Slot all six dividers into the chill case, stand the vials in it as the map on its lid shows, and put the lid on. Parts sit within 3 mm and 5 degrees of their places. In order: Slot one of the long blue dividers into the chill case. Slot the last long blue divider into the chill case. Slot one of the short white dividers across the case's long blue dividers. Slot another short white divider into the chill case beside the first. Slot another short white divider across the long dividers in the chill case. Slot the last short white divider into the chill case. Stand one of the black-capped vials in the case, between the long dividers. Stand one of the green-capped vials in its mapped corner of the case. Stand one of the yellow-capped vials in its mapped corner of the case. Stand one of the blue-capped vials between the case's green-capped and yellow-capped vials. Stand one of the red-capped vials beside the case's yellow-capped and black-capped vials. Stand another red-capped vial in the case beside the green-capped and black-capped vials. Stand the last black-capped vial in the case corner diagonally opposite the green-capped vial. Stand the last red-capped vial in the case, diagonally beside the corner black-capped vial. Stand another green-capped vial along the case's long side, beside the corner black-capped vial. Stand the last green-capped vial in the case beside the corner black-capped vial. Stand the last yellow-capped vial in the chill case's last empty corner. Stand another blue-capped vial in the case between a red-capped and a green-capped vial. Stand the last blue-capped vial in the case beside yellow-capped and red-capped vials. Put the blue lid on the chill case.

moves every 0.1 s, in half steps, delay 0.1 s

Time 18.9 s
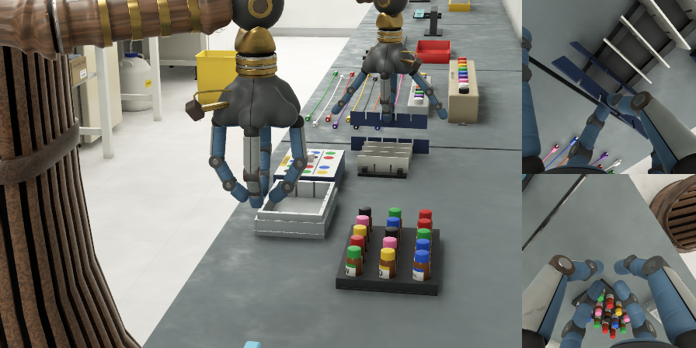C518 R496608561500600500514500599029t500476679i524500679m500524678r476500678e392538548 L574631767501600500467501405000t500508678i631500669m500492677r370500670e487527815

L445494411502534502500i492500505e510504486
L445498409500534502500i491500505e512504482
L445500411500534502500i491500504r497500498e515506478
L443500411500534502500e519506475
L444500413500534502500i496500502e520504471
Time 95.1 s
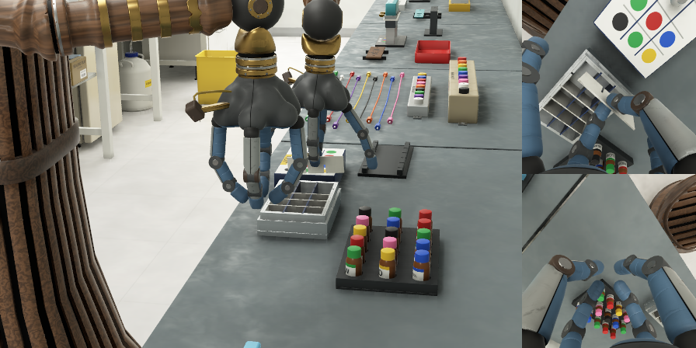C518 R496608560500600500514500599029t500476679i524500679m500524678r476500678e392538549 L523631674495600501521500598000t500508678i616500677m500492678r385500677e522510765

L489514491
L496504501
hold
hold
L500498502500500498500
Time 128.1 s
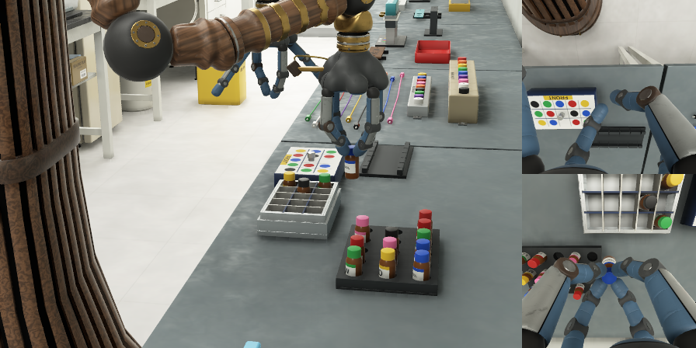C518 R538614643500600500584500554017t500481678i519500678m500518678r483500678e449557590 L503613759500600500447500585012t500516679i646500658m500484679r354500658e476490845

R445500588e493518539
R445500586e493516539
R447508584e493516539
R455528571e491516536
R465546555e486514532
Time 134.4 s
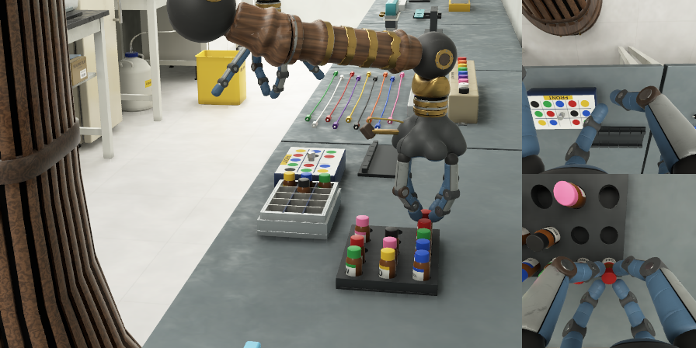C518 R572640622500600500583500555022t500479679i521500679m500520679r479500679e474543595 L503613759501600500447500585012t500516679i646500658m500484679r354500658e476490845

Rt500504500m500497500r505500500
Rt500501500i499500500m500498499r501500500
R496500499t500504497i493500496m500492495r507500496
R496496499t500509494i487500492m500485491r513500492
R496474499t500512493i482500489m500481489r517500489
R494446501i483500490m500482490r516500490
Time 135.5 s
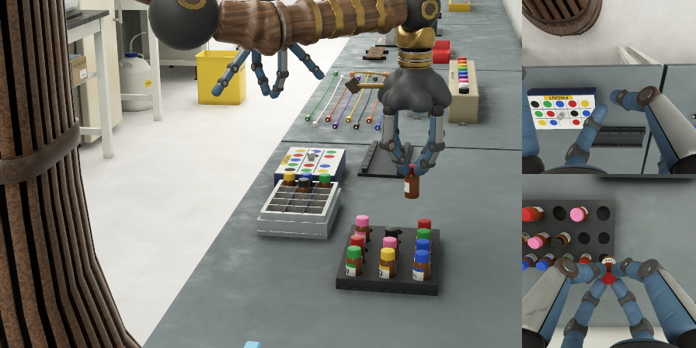C518 R564617627501600500583499555017t500481678i518500678m500518678r482500678e467545588 L502613759501600500447500585012t500516679i646500658m500484679r354500658e476490845

R421478557e461532509
R415494560e456536516
R413500560e454538520
R411502561500502502500e453536525
R411500561e453534529
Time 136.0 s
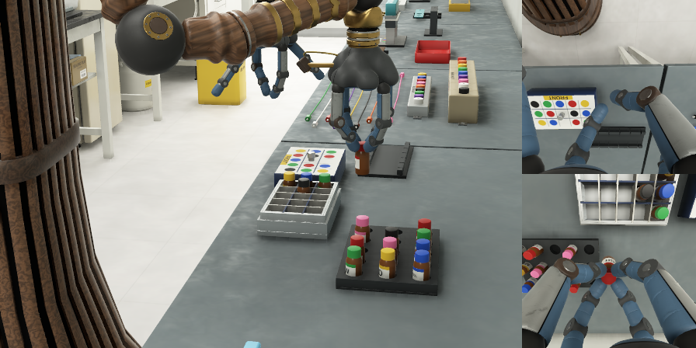C518 R542612644501600500584499555017t500481678i518500678m500518678r482500678e454555590 L503613759500600500447500585012t500516679i646500658m500484679r354500658e476490845

R411500561e456532530
R411502561
R415506560
R419514557
R432536546e459520526
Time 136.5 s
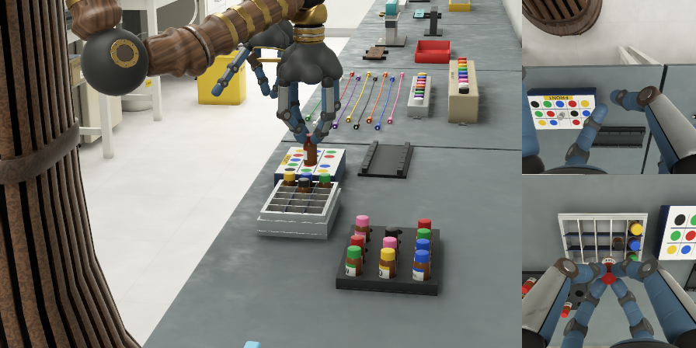C518 R519613661501600500584499554017t500481678i518500678m500518678r482500678e438565598 L502613759500600500447500585012t500516679i646500658m500484679r354500658e476490845

R450556533
R470558518
R483548506
R492528499
hold
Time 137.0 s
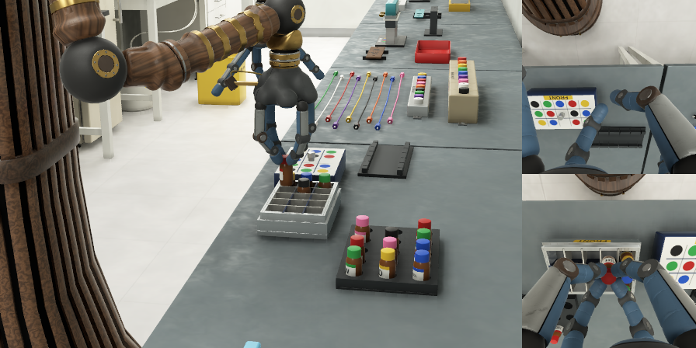C518 R509627667500600500584500554017t500481678i518500678m500518678r482500678e428569602 L503613759500600500447500585012t500516679i646500658m500484679r354500658e477490844

hold
hold
hold
R498514498
R498530500
R496536501
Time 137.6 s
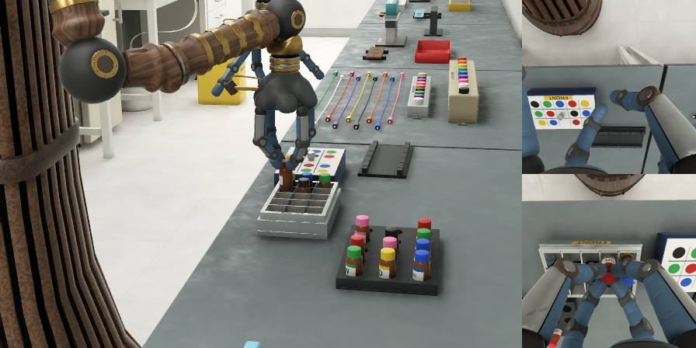C518 R509629667500600500584500554017t500481678i518500678m500518678r482500678e428569602 L503613759501600500447500585012t500516679i646500658m500484679r354500658e476490845

R496534499
R498528498500500500500
R497520496
R498510498
hold
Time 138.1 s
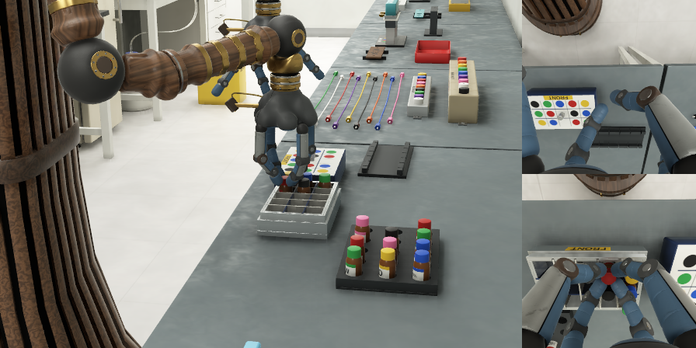C518 R509637668500600500584500554017t500481678i518500678m500518678r482500678e427569603 L503613759501600500447500585012t500516679i646500658m500484679r354500658e476490845

hold
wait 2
R497498496500498500500t500509495i488500493m501487493r512500493
R498498498500496500500t500503499i496500498m500496498r504500498
Rt500499500i501500500m500501500r499500500
R496498499t500499500i501500500m500501500r499500500
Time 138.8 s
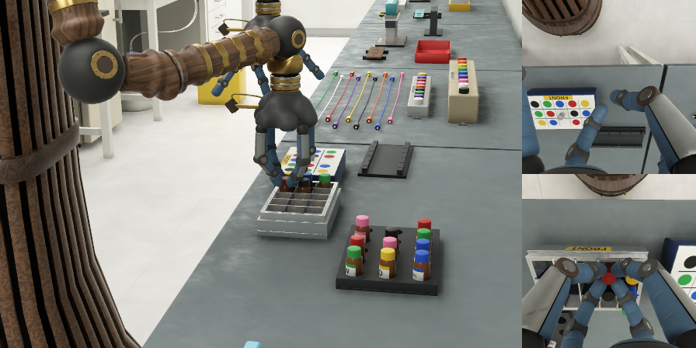C518 R509638668500600500583500556017t500481678i519500678m500518679r481500678e427569603 L503613759501600500447500585012t500516679i646500658m500484679r354500658e477490844

Rt500498500i502500500m500502500r498500500
Rt500498499i502500499m500502499r498500499
R498496498t500497499i503500499m500503499r497500499
R497492496t500498500i502500500m500503500r498500500
R499472492i502500501m500503501r498500501
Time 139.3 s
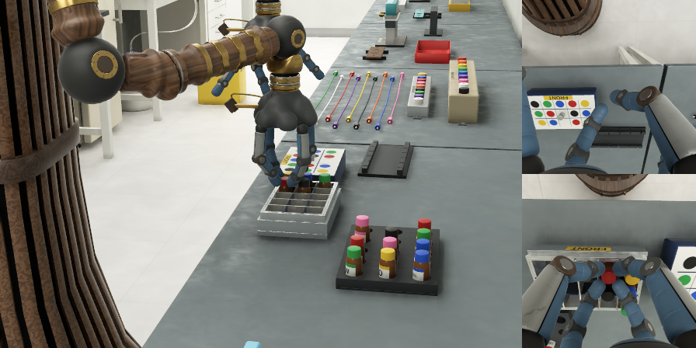C518 R509637668500600500583500556024t500478678i521500678m500521678r478500678e427569603 L503613759501600500447500585012t500516679i646500658m500484679r354500658e476490845

R504452483t500499501i502500501
R516458453r499500501
R526476422m500501500
R531490405
R533496403
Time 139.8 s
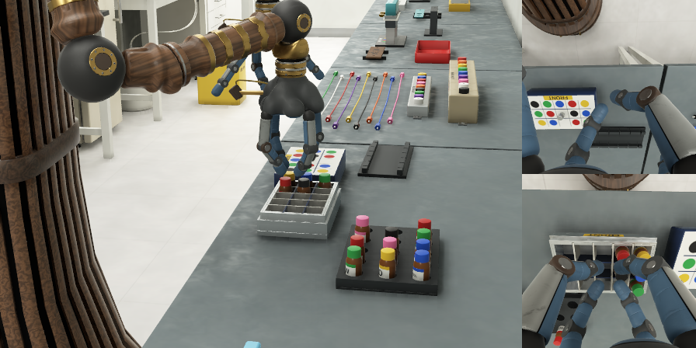C518 R513629658500600500583500556028t500476679i524500679m500524679r476500679e428567597 L503613759501600500447500585012t500516679i646500658m500484679r354500658e477490844

R533498403
R533498403
R533498405
R533498405
R533498403
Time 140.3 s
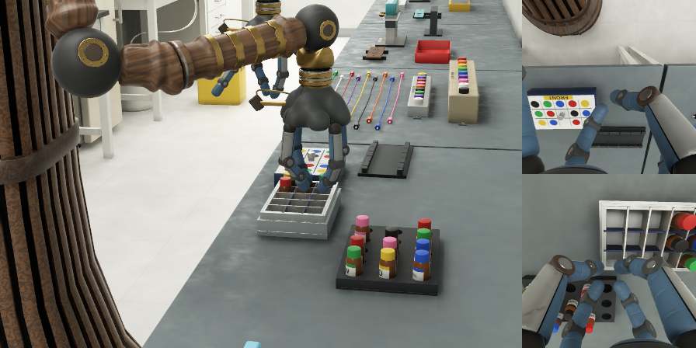C518 R523628631499600500583500556029t500476679i524500679m500524679r476500679e429562585 L503613759501600500447500585012t500516679i646500658m500484679r354500658e476490845

R533500405
R532500407
R530502409500502498500e517474463
R529504413
R526506422
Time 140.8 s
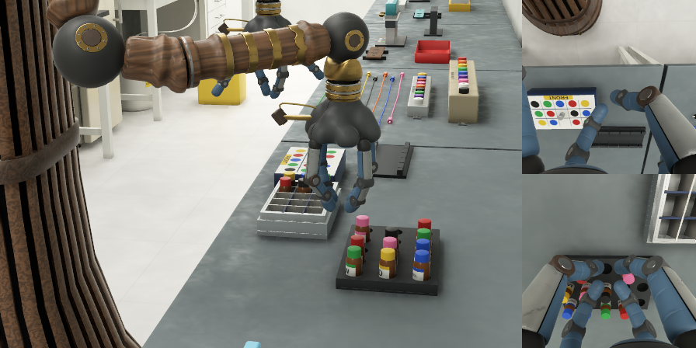C518 R533629605499600500583500556029t500476679i524500679m500524679r476500679e433556575 L503613759501600500447500585012t500516679i646500658m500484679r354500658e476490845

R517518445
R508528471
R502520488
hold
hold
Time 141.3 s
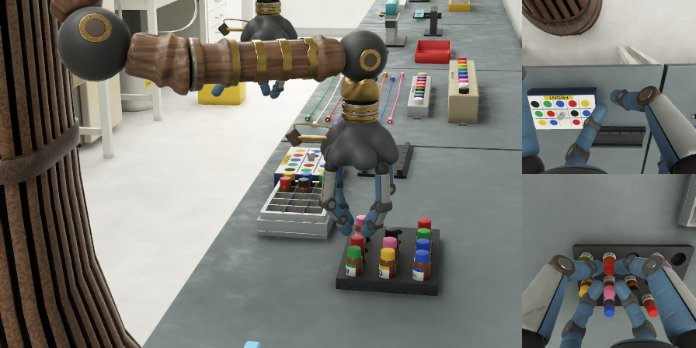C518 R538634592500600500583500555029t500476679i524500679m500524679r476500679e435553572 L503613759501600500447500585012t500516679i646500658m500484679r354500658e476490845

hold
R496512501500504500500
R496524503500506500500
R498526502
R498522498
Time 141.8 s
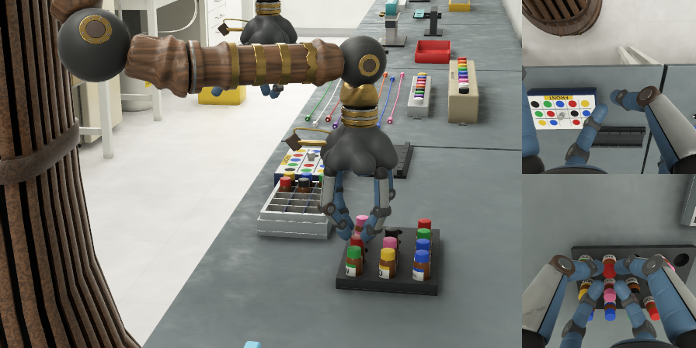C518 R537636592500600500585500553029t500476679i524500679m500524679r476500679e435554573 L502613759501600500447500585012t500516679i646500658m500484679r354500658e476490845

hold
R496502499
hold
hold
R498498500500498500500t500503500i497500500m500497500r503500500
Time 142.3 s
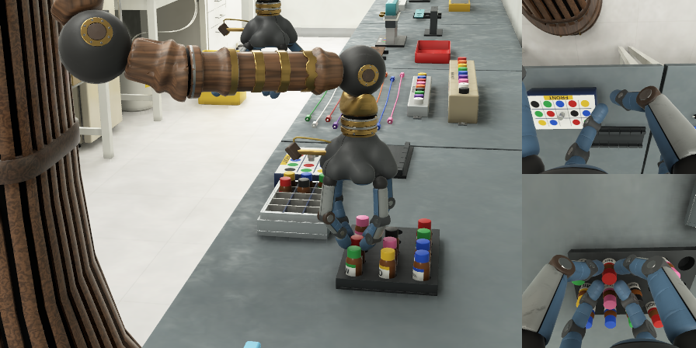C518 R537640592500600500585500553029t500476679i524500679m500524679r476500679e435554574 L503613759501600500447500585012t500516679i646500658m500484679r354500658e476490845

R500498500500496500500t500505500i495500500m500495500r505500500
Rt500505500m500495500r506500500
Rt500505500i495500500m500495500r506500500
Rt500503500i495500500m500495500r506500500
Rt500503498i496500497m500495497r505500497
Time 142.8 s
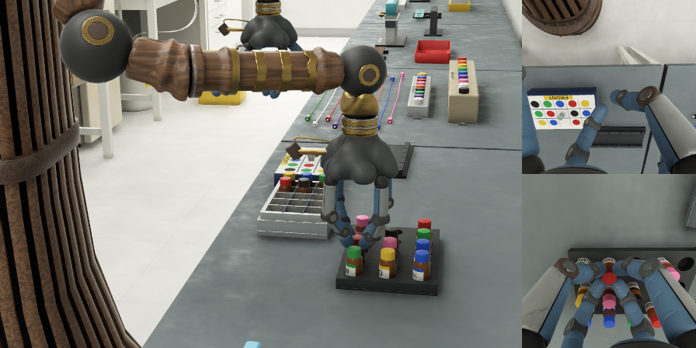C518 R538639592500600500584500554020t500481679i520500679m500520679r480500680e436554574 L503613759501600500447500585012t500516679i646500658m500484679r354500658e476490845

Rt500507495i489500493m500489493r511500493
R496496499t500512492i483500489m500483489r517500488
R496472501i483501490m500483490r518500489
R497446506t500511494r517500490e504488483
R494434527
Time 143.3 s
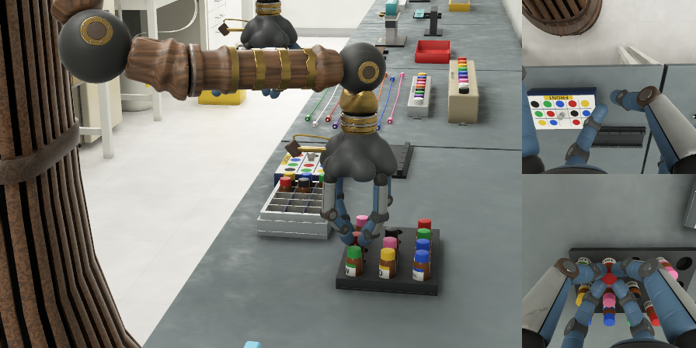C518 R537637592500600500584500555017t500482678i519500678m500518678r482500678e435554573 L503613759500600500447500585012t500516679i646500658m500484679r354500658e476490845

R489436556
R487460583
R484488601
R482500607
R484500607e519514538
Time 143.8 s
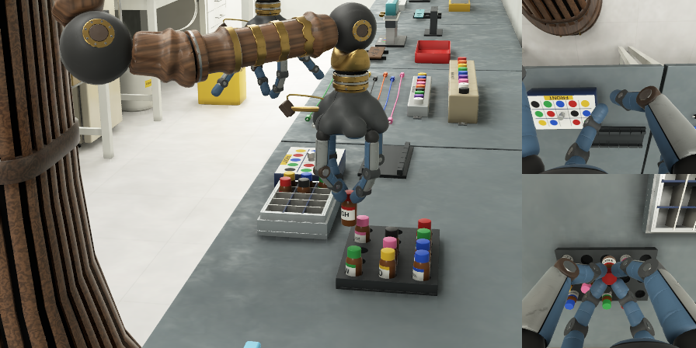C518 R535625610500600500584500554017t500482678i519500678m500518678r482500678e436556576 L502613759501600500447500584012t500516679i646500658m500484679r354500658e476490845

R482500603e521510535
R482500603e522512541
R482500603e522514545
R482500603e524512545
R482498603e526508545
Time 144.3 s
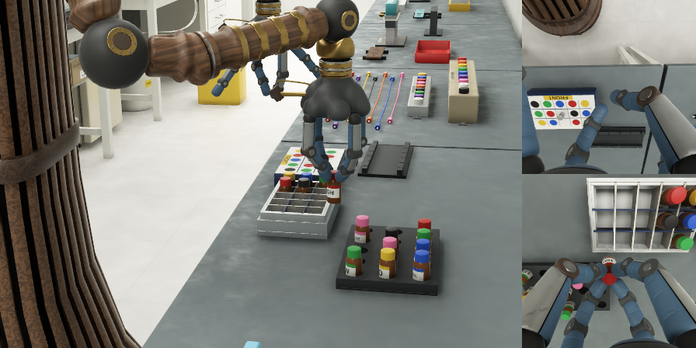C518 R531625640500600500584501554017t500482678i519500678m500518678r482500678e440560587 L503613759500600500447500585012t500516679i646500658m500484679r354500658e476490845

R485500597e528506545
R488508574e521506535
R490512546e511504525
R495508519e506500511
R496502503
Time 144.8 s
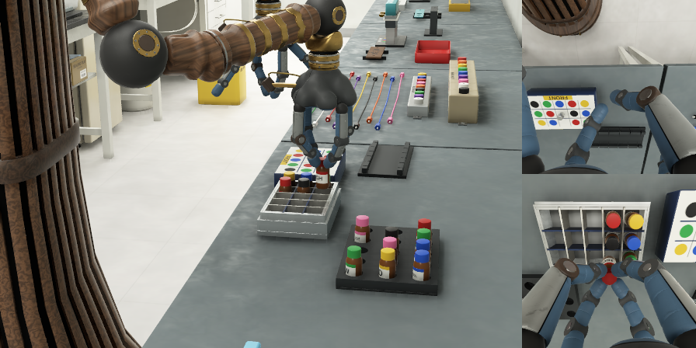C518 R527627663499600499584501554017t500482678i519500678m500518678r482500678e446562598 L503613759500600500447500584012t500516679i646500658m500484679r354500658e476490845

hold
hold
R498514500
R496528501
R496536499
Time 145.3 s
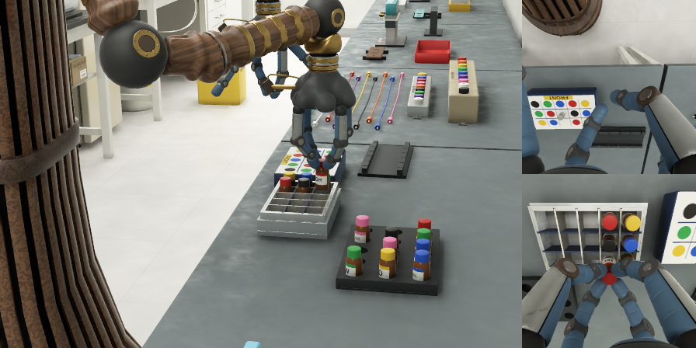C518 R527628663500600500584500554017t500482678i519500678m500518678r482500678e446562599 L503613759501600500447500585012t500516679i646500658m500484679r354500658e476490845

R497536496
R498530498
R498520498
R498510498
hold
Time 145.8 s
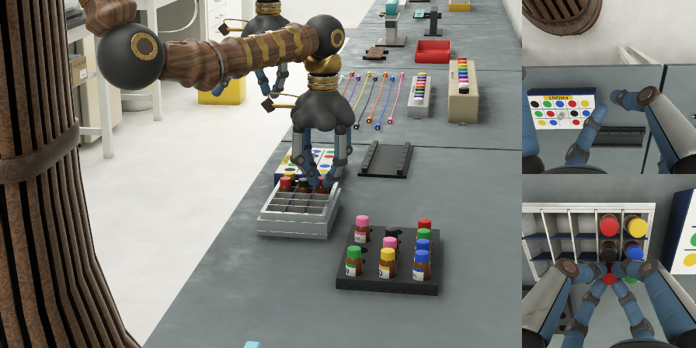C518 R527637664499600500584500555017t500482678i519500678m500518678r482500678e444563600 L503613759501600500447500584012t500516679i646500658m500484679r354500658e476490845

hold
hold
hold
R498498498500498500500t500508496i487500493m499487493r513500493
R498498498500496500500t500503499i496500498m500496498r504500498
Rt500499500i501500500m500501500r499500500
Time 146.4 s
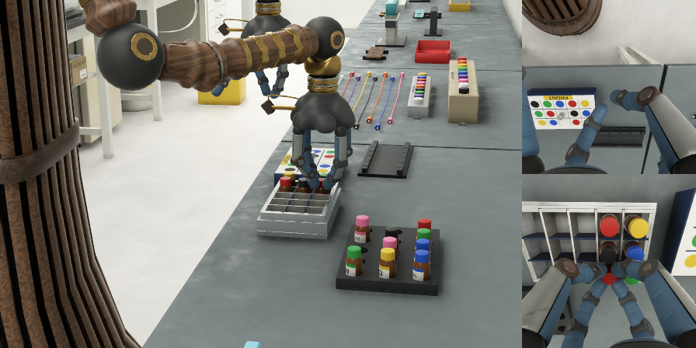C518 R527638664500600500583500555017t500482678i519500678m500519678r482500678e444563601 L503613759501600500447500585012t500516679i646500658m500484679r354500658e476490845

Ri501500500m500501500r499500500
Rt500498500i502500500m500502500r499500500
R498496498t500498499i502500499r498500499
Rt500497499i503500499m500503499r497500499
R497492496i502500500
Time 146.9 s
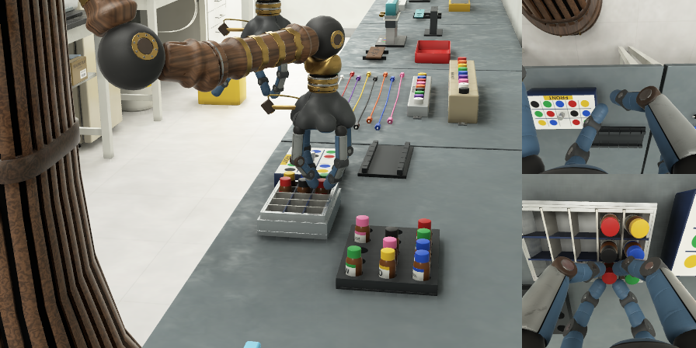C518 R527637664500600500583500556023t500479678i521500678m500521679r480500678e444563600 L503613759501600500447500585012t500516679i646500658m500484679r354500658e476490845

R499472492t500498501m500502500r497500501
R504454483i501500501e512490482
R514458456t500499501m500501501e512486470
R526474428r499500500e509482464
R534488411t500499500e509480460
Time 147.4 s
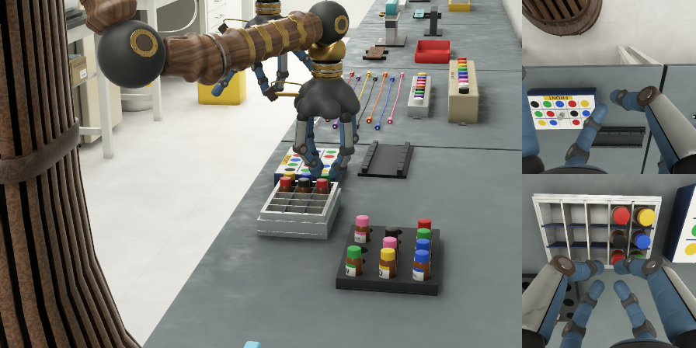C518 R530629657500600500583500556028t500476679i524500679m500524679r476500679e445562596 L503613759501600500447500585012t500516679i646500658m500484679r354500658e476490845

R536496406
R538498406
R536498406
R536498406i501500500
R534498409500502498500e515474466
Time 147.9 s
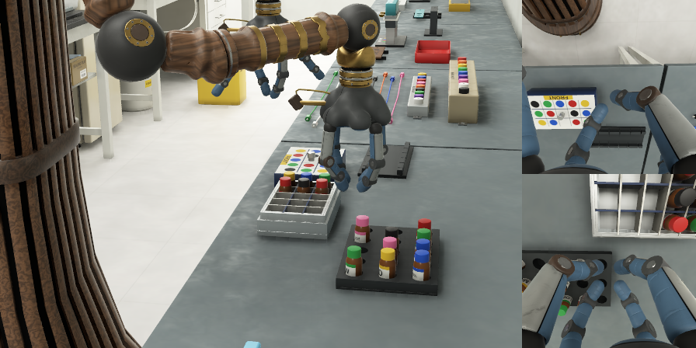C518 R541628631499600500583500556029t500476679i524500679m500524679r476500679e447556586 L503613759501600500447500585012t500516679i646500658m500484679r354500658e476490845

R534500409e517472465
R533502413
R531504417
R528506424
R519518449
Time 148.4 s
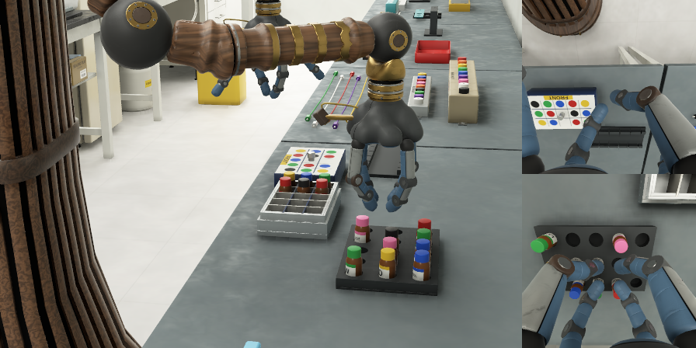C518 R551629607500600500583500555029t500476679i525500679m500524679r476500679e450550578 L503613759501600500447500585012t500516679i646500658m500484679r354500658e476490845

R510526470
R502520488
hold
hold
hold
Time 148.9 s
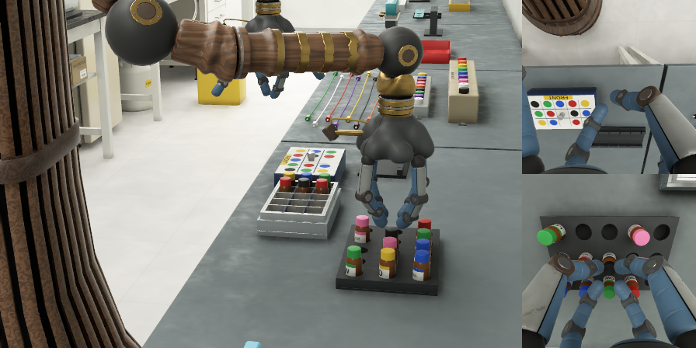C518 R553634601500600500583500555029t500476679i525500679m500524679r476500679e452548577 L503613759501600500447500585012t500516679i646500658m500484679r354500658e476490845

R496512501500504500500
R496524501500508500500
R496524501
R498518498
R498512498
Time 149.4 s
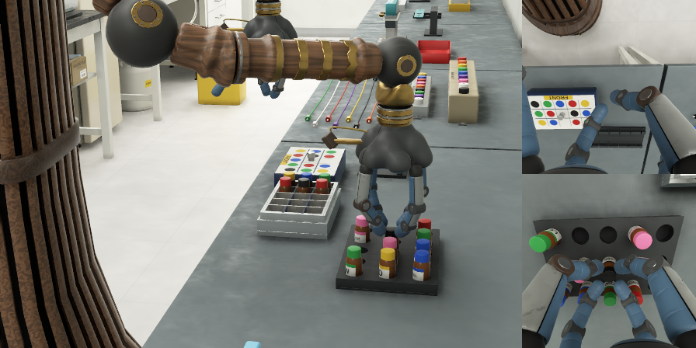C518 R553638601500600500585500552029t500476679i525500679m500524679r476500679e452549579 L503613759501600500447500585012t500516679i646500658m500484679r354500658e476490845

hold
hold
hold
R498498500500498500500t500505500i495500500m500495500r505500500
R498498500500494500500
Rt500505500m500495500r505500500
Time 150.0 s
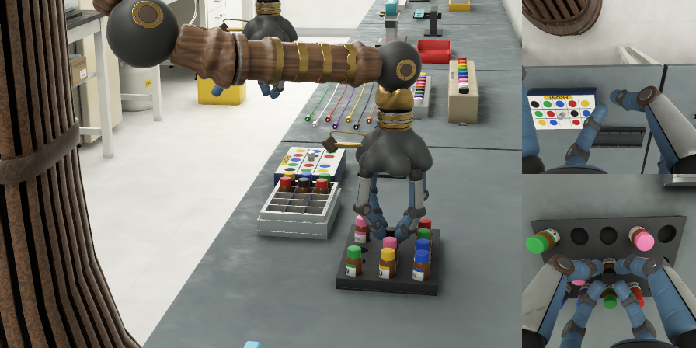C518 R553640601500600500585500553028t500476679i524500679m500524679r476500679e453550579 L503613759501600500447500585012t500516679i646500658m500484679r354500658e476490845

Rt500505500i495500500m500495500r505500500
Rt500499500i495500500m500499500r501500500
Rt500501499i499500499m500498499r502500499
Rt500505497i493500496m500491496r508500496
R498496498t500510495i489500493m500486493r514500493
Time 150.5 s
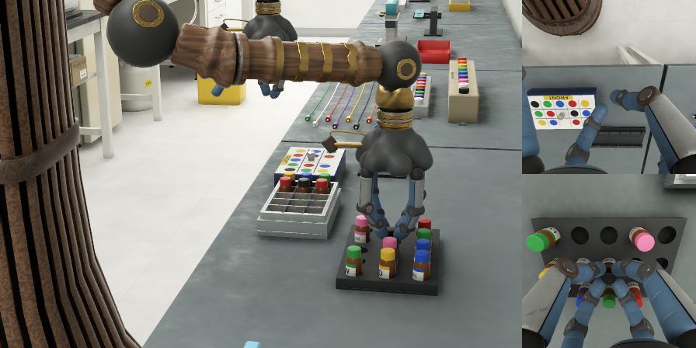C518 R553639601500600500584500555021t500480679i519500680m500520680r480500680e453549579 L503613759501600500447500585012t500516679i646500658m500484679r354500658e476490845

R496472499i488501494m500486493r514500493e507490489
R492444503i488501494e500490482
R478424515i488501493m499486492e487498482
R458420530t500510495i486500492m499484491r515500492e474506487
R439432543t500511494i484500491m500483490r517500490e463516497
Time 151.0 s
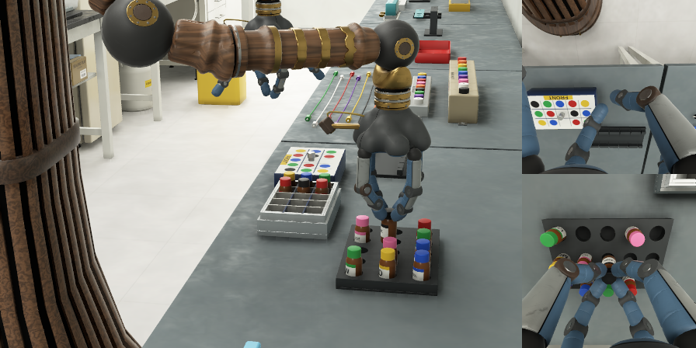C518 R551629603500600500584500555017t500482678i518500678m500518679r482500679e450549576 L503613759500600500447500585012t500516679i646500658m500484679r354500658e476490845

R427452554t500512494m500482490r518500490e458524506
R418476562e452530517
R414492564e449534525
R414500566e447534529
R412502566e447532529
